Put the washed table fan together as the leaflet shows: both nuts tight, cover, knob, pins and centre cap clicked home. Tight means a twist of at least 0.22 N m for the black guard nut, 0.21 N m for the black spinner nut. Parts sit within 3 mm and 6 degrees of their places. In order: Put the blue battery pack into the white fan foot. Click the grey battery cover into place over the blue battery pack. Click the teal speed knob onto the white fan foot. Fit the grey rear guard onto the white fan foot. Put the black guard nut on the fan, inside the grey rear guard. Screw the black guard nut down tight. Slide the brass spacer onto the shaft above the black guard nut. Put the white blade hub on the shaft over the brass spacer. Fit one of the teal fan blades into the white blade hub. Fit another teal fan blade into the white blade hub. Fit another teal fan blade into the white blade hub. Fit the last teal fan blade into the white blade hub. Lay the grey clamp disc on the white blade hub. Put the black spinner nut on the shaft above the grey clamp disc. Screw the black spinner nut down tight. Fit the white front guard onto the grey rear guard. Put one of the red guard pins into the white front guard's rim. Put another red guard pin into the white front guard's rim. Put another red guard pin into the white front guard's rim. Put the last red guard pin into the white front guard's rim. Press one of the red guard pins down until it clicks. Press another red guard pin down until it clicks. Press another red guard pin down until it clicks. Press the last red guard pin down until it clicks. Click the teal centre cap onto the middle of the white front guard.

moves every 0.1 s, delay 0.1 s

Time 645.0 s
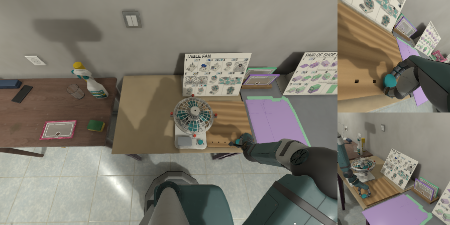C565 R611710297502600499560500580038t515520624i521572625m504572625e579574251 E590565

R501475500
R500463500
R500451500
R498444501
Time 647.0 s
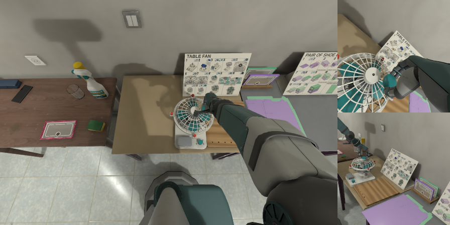C565 R545653328502600499510500599038t515520624i521572625m504572625e537538236 E590565

R479510502500496500500
R491511501
R497508500
hold
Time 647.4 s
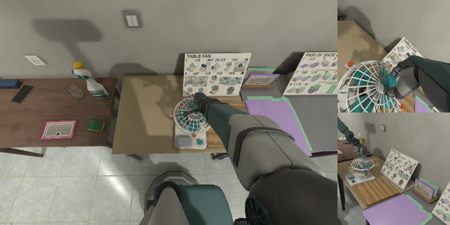C565 R536655329502600500504500600038t515520624i521572625m504572625e534540239 E590565

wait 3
R500500500500500500500
hold
Rt500513498m501494498
hold
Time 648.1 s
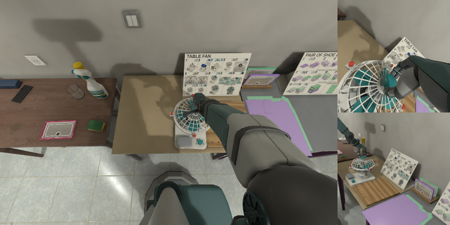C565 R536656329502600500504500600038t515520624i521572625m504572625e534540239 E590565

hold
R500502500
R500504500
R500505500
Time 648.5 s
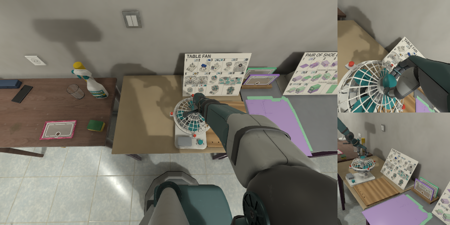C565 R536657329502600500504500600038t515519624i521572625m504572625e534540239 E590565

R500505500
R500504499
hold
hold
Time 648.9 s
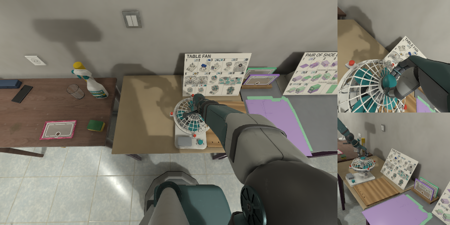C565 R536659329502600500504500600038t515519624i521572625m504572625e534541241 E590565

hold
R500501500t502517497i500490498m500494498
R500503500t503527493i500484496m500490497
R500505500t503531491i499481495m500489496
R500506500t503532490i499480495m500488496
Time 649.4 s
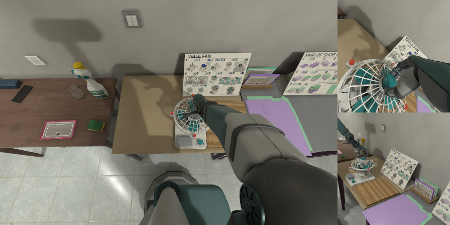C565 R536659329502600500504500600037t515520624i521572625m504571625e534542241 E590565

R500506500
R500507500
R500507500
hold
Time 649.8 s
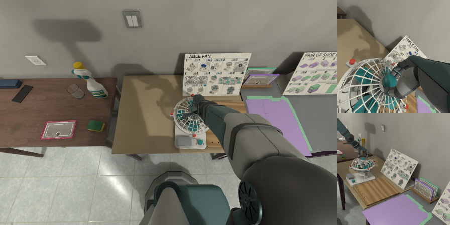C565 R536661330502600500504500600036t515520624i521571625m503571624e534542242 E590565

hold
R500504500
R500501500
R500499500
R500497500
hold
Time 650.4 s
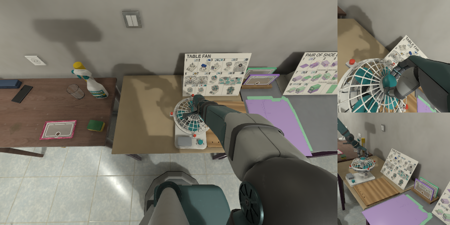C565 R536660329502600499504500600036t515520624i521571625m503571625e534542242 E590565

hold
Rt503524494i499485496m501491497
Rt501508499i500495499m500497499
Rt500499500i500501500m500501500
Rt500497500i500503500m500503500
Rt500496500i500505500m500505500
Rt500491500i500511500m500511500
Rt500493500i500508500m500508500
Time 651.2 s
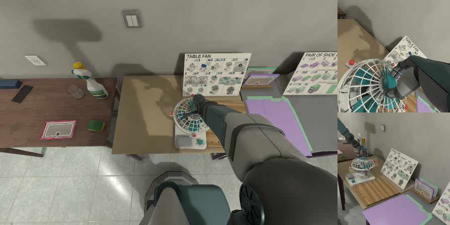C565 R536659329502600500504500600043t515517624i521574626m504574625e534542241 E590565

Rt500496500
Rt501500500
hold
R500499499
R500493499
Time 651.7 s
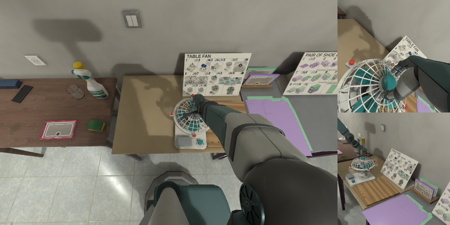C565 R536660329502600500504500600056t515511624i521582626m504582625e534542241 E590565

R500486500
R499475500
R499467500
R500471499
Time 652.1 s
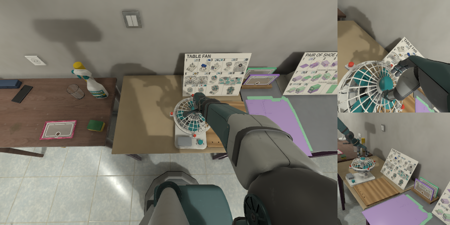C565 R536654329502600500504500600056t515511624i521582626m504582625e533539237 E590565

R500480499
R500491500
R500497501
hold
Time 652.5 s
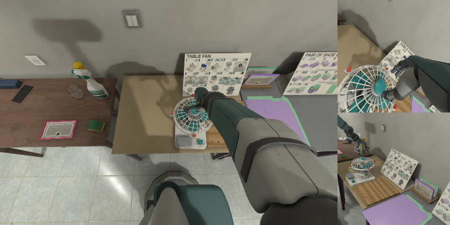C565 R536645329502600500504500600056t515511624i521582626m504582625e533536232 E590565

hold
hold
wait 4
R500494499t500496500i500505500m501505500
R502488497t500484500i500517500m501517500
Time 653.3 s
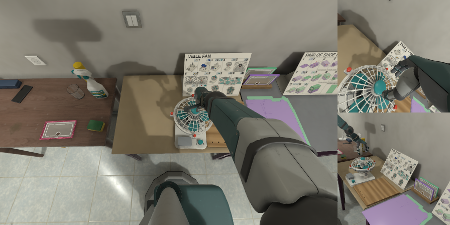C565 R536644329502600500504500600056t515511624i521582626m504582625e533536232 E590565

R506483490501501500500t500484500
R512482481500503500500
R518487471500504500500
R522495464500505500500
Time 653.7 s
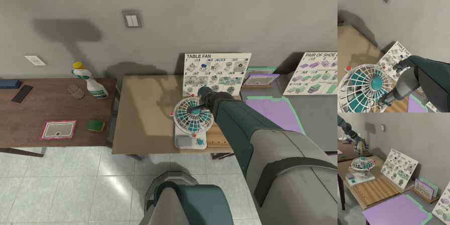C565 R539637324502600500507500600089t515495624i521599626m504598625e533532226 E590565

R522500461500506500500
R519500464499506500500
R514500473499504500500
R509500483
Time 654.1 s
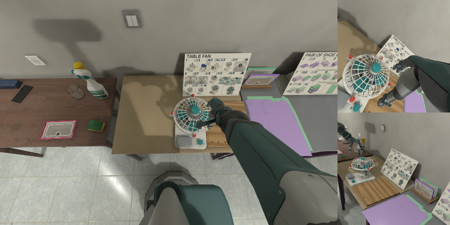C565 R547637308502600500515499599090t515494624i521599626m504599625e534528214 E590565

R505500493
R503500498
hold
hold
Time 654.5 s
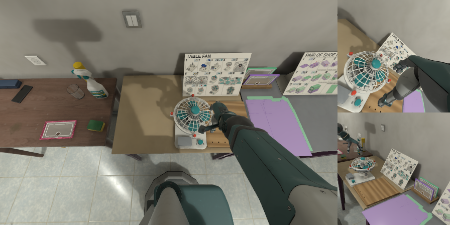C565 R549637305502600500516500599090t515494624i521599626m504599625e534527210 E590565

R500500500
hold
hold
hold
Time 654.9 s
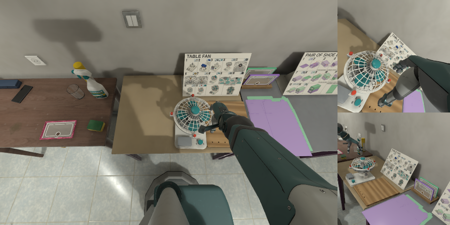C565 R549637305502600500516500599090t515494624i521599626m504599625e534527210 E590565

hold
hold
hold
hold
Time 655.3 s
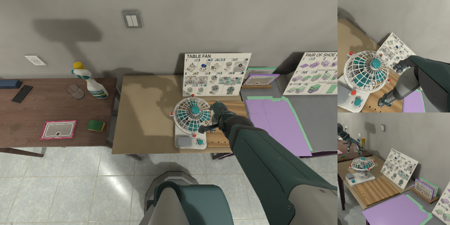C565 R549637305502600500516500599090t515494624i521599626m504599625e534527210 E590565

done
